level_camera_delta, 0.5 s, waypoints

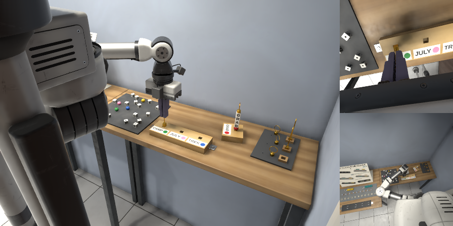R -24 446 731, 0 100 -1, 86 -1 -51, 2. Base. Camera 1323, 0 52 85, 100 1 0

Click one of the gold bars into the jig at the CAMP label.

R500505500499500500498 B500500500
